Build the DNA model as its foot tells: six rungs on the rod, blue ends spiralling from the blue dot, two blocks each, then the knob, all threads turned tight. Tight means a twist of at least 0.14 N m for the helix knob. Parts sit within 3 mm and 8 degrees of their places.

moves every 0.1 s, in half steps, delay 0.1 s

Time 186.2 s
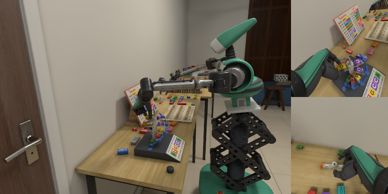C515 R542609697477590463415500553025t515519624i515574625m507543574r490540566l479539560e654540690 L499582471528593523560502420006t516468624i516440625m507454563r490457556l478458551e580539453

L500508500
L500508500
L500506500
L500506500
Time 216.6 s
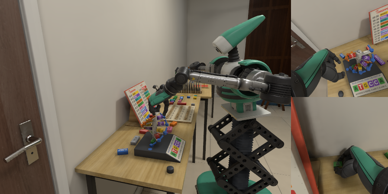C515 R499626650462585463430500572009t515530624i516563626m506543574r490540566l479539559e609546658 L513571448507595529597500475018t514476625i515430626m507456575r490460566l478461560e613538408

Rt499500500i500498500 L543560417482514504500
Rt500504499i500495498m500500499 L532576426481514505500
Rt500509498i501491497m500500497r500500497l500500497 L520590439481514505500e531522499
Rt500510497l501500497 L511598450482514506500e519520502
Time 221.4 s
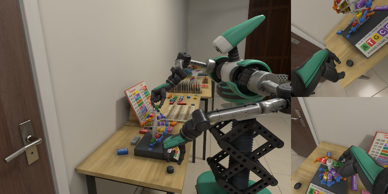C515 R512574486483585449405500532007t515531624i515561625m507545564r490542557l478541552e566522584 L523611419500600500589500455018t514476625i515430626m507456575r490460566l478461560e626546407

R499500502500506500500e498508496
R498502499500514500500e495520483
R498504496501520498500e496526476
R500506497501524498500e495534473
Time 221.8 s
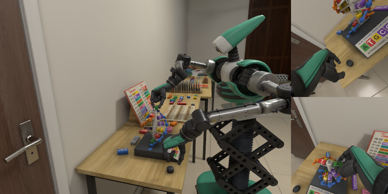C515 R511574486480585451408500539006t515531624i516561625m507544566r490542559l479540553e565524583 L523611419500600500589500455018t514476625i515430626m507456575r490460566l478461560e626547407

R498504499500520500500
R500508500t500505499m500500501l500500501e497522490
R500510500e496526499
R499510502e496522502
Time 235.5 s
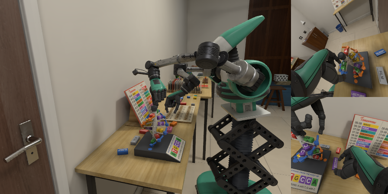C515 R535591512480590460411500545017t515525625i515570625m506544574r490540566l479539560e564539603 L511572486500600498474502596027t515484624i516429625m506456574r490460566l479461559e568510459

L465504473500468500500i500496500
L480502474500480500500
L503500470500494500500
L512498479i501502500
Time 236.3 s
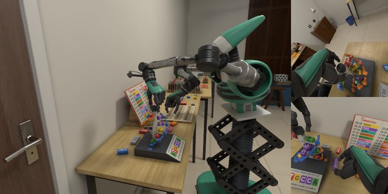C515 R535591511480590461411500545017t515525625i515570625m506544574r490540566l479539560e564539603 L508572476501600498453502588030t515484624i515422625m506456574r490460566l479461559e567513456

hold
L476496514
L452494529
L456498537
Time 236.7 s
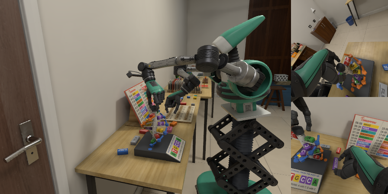C515 R535591511480590461411500545017t515525625i515570625m506544574r490540566l479539560e564539603 L506572477501600498453502588030t515484624i515422625m506456574r490460566l479461559e566514459

L476500537500500500500
L504500537e496494528
L527498534i498508500
L547498531i496509500
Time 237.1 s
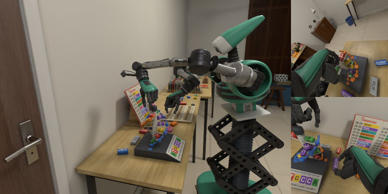C515 R534591511480590461411500545017t515525625i515570625m506544574r490540566l479539560e564539603 L500571483501600498453502588033t515484624i519417626m506456574r490460566l479461559e562516469

L560498527i493509499
L563498504i490503499
L543500468i494493500
L501502457i498495500
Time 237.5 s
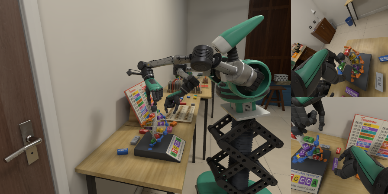C515 R534591512480590460411500545017t515525625i515570625m506544574r490540566l479539560e564539604 L508571487501600497454503589027t515484624i516429625m506456574r490460566l479461559e564513464

L468506467i500495500
L455504483
L455500495i502501500
L466500514i503505501
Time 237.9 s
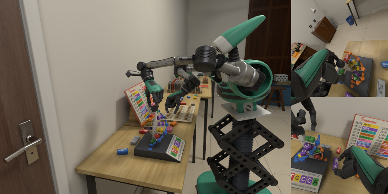C515 R535591511480590461411500545017t515525625i515570625m506544574r490540566l479539560e564539603 L505571480502600498453502588032t515484624i513417625m506456574r490460566l479461559e565514462

L479500530i502508500
L502500537i501510500
L524500537i499511500
L545498533i498512500e510478487
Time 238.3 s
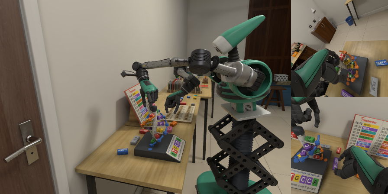C515 R534591511480590461411500545017t515525625i515570625m506544574r490540566l479539560e564539603 L500572483501600498453502588033t515484624i519416626m506456574r490460566l479461559e562517468

L559498529i494511499
L563498507i491506499
L543500471i494493500
L502502458i496494500
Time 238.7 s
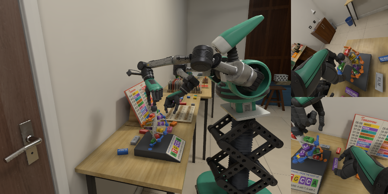C515 R534591512480590460411500545017t515525625i515570625m506544574r490540566l479539560e564539604 L508571487501600497454503589025t515484624i517432625m506456574r490460566l479461559e564513464

L468504467i499493500
L454504484
L454500497i502500500
L465500516
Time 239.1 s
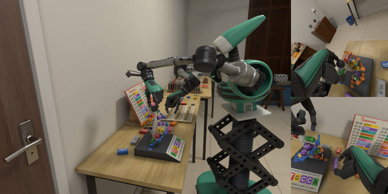C515 R535591511480590461411500545017t515525625i515570625m506544574r490540566l479539560e564539603 L505572479501600498453502588032t515484624i513418625m506456574r490460566l479461559e565514462

L479500530i502507500
L503500538i501509500
L526498538i499510500
L544498535i497511500e514478486
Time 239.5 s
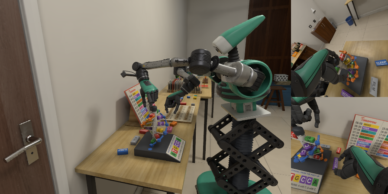C515 R534591511480590461411500545017t515525625i515570625m506544574r490540566l479539560e564539603 L500572483501600498453502588033t515484624i519416626m506456574r490460566l479461559e562517468

L559498529i494511499
L563498507i490509499
L553498478i490496500
L508502461i494491501
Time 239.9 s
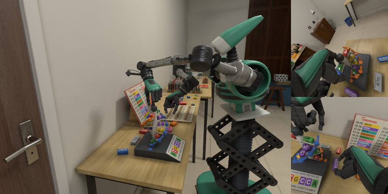C515 R534591512480590461411501545017t515525625i515570625m506544574r490540566l479539560e564539604 L507571487501600497455503589023t515484624i518435624m506456574r490460566l479461559e564513464

L469506465i497493500
L452506480i500494500
L449502490i501497500
L460504512i502504500
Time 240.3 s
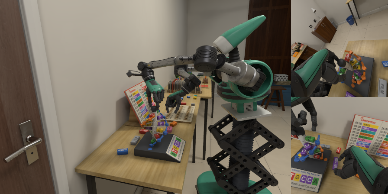C515 R535590511480590461411500545017t515525625i515570625m506544574r490540566l479539560e564539603 L506571480501600498452502588032t515484624i513418625m506456574r490460566l479461559e565515462

L475502531i502508500
L495498552i502511500e491502544
L516498561i500512499e498492532
L540496549i498518499e511476499
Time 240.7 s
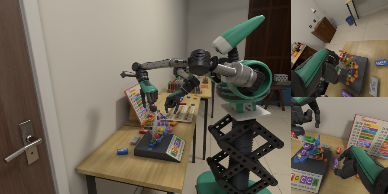C515 R534591511480590461411500545017t515525625i515570625m506544574r490540566l479539560e564539603 L500572483501600498452503588036t515484624i518410625m506456574r490460566l479461559e562517470

L562494531i493526499e518470468
L566492506501498498500i489531499
L559492483i482531498
L538492464i478529497
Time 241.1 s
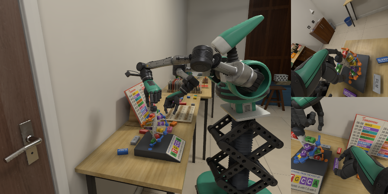C515 R533591510481590461411500545017t515525625i515570625m506544574r490540566l479539560e564539603 L505572484500600498456502590035t515484624i536412625m506456574r490460566l479461559e565512464

L516494457i477525496
L501494473i487523494
L495498491i498511496
Li496504498
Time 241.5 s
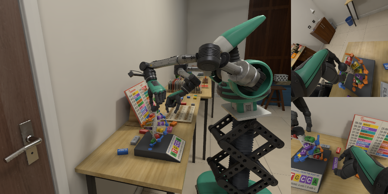C515 R535590511480590461411500545017t515525625i515570625m506544574r490540566l479539560e564539604 L510571476501600498454502589023t515484624i515436624m506456574r490460566l479461559e567512457

Li495501499
Li495499500
Li494497500
Li494495500
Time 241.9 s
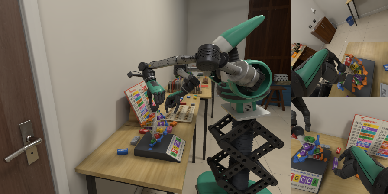C515 R535591511480590461411500545017t515525625i515570625m506544574r490540566l479539560e564539603 L509572476501600498453502588023t515484624i515435624m506456574r490460566l479461559e567512457

Lt500495500i498498501
Lt500493500i500497501
L500498497i500498501
Lt500495500
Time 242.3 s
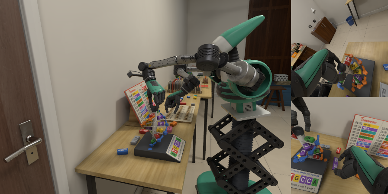C515 R534591511480590461411500545017t515525625i515570625m506544574r490540566l479539560e564539603 L508572476501600498453502588022t515480624i514430625m506456574r490460566l479461559e567512457

L500498500500504500500t500495500i500499500
L502498501500518500500t500499500i501502500
L502498501500534500500t500494499i501508499m500500499r500500499l500500499
L500498500500548500500t501487497i502515497m500500497r500500497l500500498e520480478
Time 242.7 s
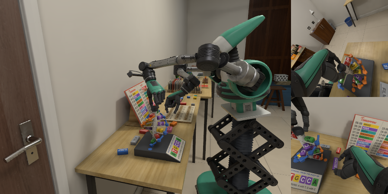C515 R534591511480590461411500545017t515525625i515570625m506544574r490540566l479539560e564539603 L508572476501600498458502591018t515476624i515429625m506456574r490460566l479461559e568512456

L500498500502558501500t501480495i502520494m500500497l501500497
L503498500502564501500t501484496i502515495m500500497r500500497
L502496501499568502500t501482495i503518495m500500497r500500497l501499497
L502496501499568502500t500480494i503519494m500500497e535488456
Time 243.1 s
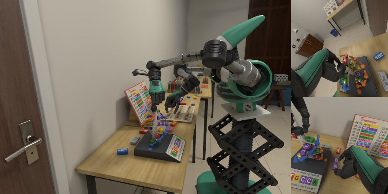C515 R535591511480590461411500545017t515525625i515570625m506544574r490540566l479539560e564539603 L508572476500600499499501600014t516474624i515434625m506456571r490460563l479461557e572508450

L502496501500568500500t500480494m500500497r500500497l500500498
L500496500500568500500i503520493m500500497r500499497l500500498e534514440
L501494498502568501500m500500497l500500498
L501494498502568501500m500500497r500499498l500499498
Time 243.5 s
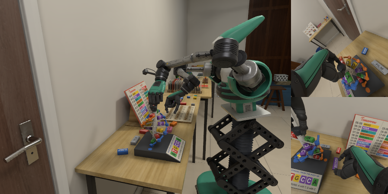C515 R534591511480590461411500545017t515525625i515570625m506544574r490540566l479539560e564539603 L508572476500600498549502587013t516474624i515434625m506456567r490460559l479460554e580508439

L503494500499568502500
L500492500499568502500m500499498r500499498l500499499e539544441
L500492500500570500500
L501492498500570500500
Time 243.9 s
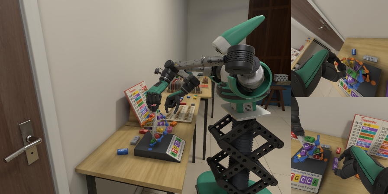C515 R534591511480590461411500545017t515525625i515570625m506544574r490540566l479539560e564539603 L508572476499600499586501552014t519474624i516434625m506456564r490459557l478459552e588515426

L503494500500564500500t495480494r500499499l500499499
L502494501502546501500
L500494503502532501500
L502494501500524500500
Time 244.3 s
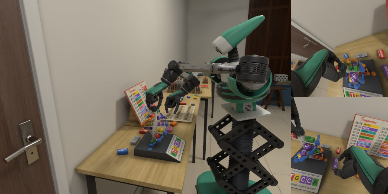C515 R534591511480590461411500545017t515525625i515570625m506544574r490540566l479539560e564539603 L508572476499600500600501509014t520473624i516434625m506455563r490458556l478458551e595523418

L503494500500524500500t493481494i503521493r499499500
L502498501500494500500
L502498501
hold
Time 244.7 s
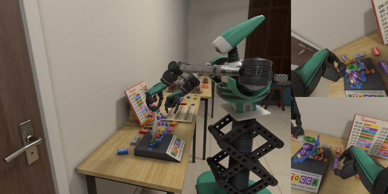C515 R534591511480590461411500545017t515525625i515570625m506544574r490540566l479539560e564539603 L508572476499600500600501500013t519473624i515434625m506455563r490457556l478458551e596524417

hold
L503498500500500500500
L503496500500506500500
L503492500500516500500
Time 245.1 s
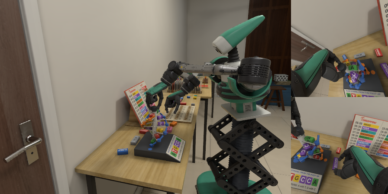C515 R534591511480590461411500545017t515525625i515570625m506544574r490540566l479539560e564539603 L508572476499600500600501503013t518472624i515434625m506455563r489457556l478458551e596524418

L503490500500524500500t494482494
L504492498500526500500
L503492500502520501500
L504492501502510501500
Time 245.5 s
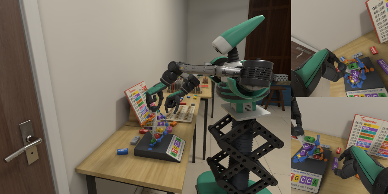C515 R534591511480590461411500545017t515525625i515570625m506544574r490540566l479539560e564539603 L508572476499600500599501487013t518472624i515433625m506455563r489457556l478458551e597526416

hold
hold
L503498500500500500500
Lt492483495
hold
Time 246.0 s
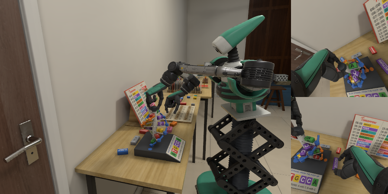C515 R534591511480590461411500545017t515525625i515570625m506544574r490540566l479539560e564539603 L508572476499600501599501486013t518472624i515433625m506455563r489457556l478458551e598526416

hold
L503498500500500500500
hold
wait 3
L502494501499514502500t495492498i502512497
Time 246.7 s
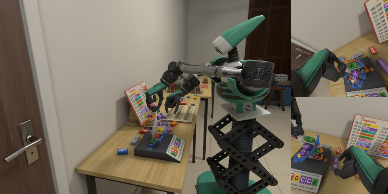C515 R534591511480590461411500545017t515525625i515570625m506544574r490540566l479539560e564539603 L508572476499600501599501486013t518472624i515433625m506455563r489457556l478458551e598526416

L502492501499524502500t500501500i500501500
L504492501500526500500i500499500
L504494501500524500500t500501500i500499500
L503496500500518500500t500501500i501499500
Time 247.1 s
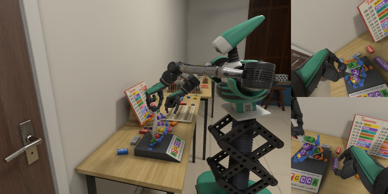C515 R534591511480590461411500545017t515525625i515570625m506544574r490540566l479539560e564539603 L508572476499600501596501474016t518474624i514431626m506455563r489457556l478458551e599527415

L502498501500512500500t500503500i501499500
Lt499508500i501494499m500501504r500502503l500501503
Lt498507500i500494499m500502507r501503504
Lt498505500i500496499m500502507r500502506l501502506
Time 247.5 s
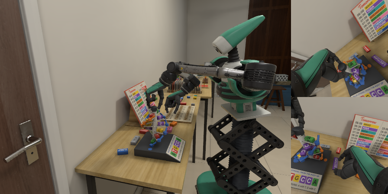C515 R535591511480590461411500545017t515525625i515570625m506544574r490540566l479539560e564539603 L508571476499600501593501464020t518477624i515427626m506455564r490458557l478458551e599528415

Lm500500506l501501503
Lt499503500i500499500m500499504l500500503
L500494500m500499503r500500502l500500502
L500484500r500500502
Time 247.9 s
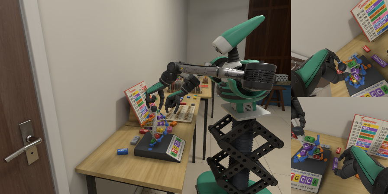C515 R535591511480590461411500545017t515525625i515570625m506544574r490540566l479539560e564539603 L509571476499600501593501464027t516482624i515423625m506457572r490460562l478460556e599528415

L500476500m500500501r500500502
L502472497r500500502l501500501
L514474478
L530476455
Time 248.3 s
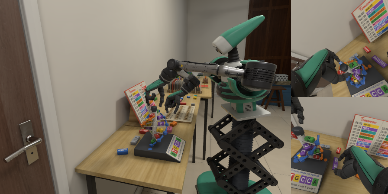C515 R535591511480590461411500545017t515525625i515570625m506544574r490540566l479539560e564539603 L509567476499600501593501464029t515484624i515422625m506456574r490460565l478460558e599527415

L546476435l500501501
L553472422
L555470421
L552472427
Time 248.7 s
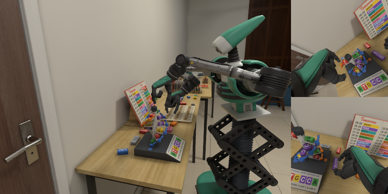C515 R535591511480590461411500545017t515525625i515570625m506544574r490540566l479539560e564539603 L517561463498600501593502464029t515484624i515422625m506456574r490460566l478461559e610534410

L540478442
L527484460
L514490478
hold
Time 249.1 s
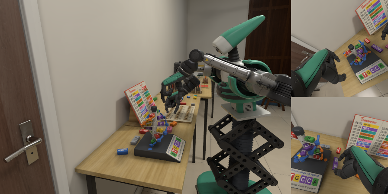C515 R535591511480590461411500545017t515525625i515570625m506544574r490540566l479539560e564539603 L526557451498600501593502464029t515484624i515422625m506456574r490460566l478461560e620541407

hold
hold
hold
hold
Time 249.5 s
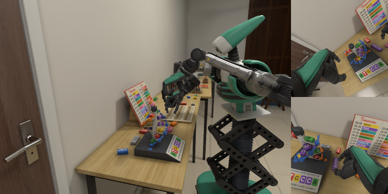C515 R535591511480590461411500545017t515525625i515570625m506544574r490540566l479539560e564539603 L527556450499600501593502464029t515484624i515422625m506456574r490460566l478461560e620541407

hold
hold
hold
hold
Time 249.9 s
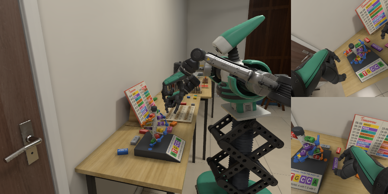C515 R535591511480590461411500545017t515525625i515570625m506544574r490540566l479539560e564539603 L527556450499600501593502464029t515484624i515422625m506456574r490460566l478461560e620541407

hold
hold
hold
hold
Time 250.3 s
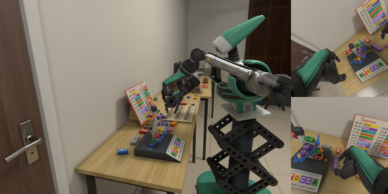C515 R535591511480590461411500545017t515525625i515570625m506544574r490540566l479539560e564539603 L527556450499600501593502464029t515484624i515422625m506456574r490460566l478461560e620541407

done
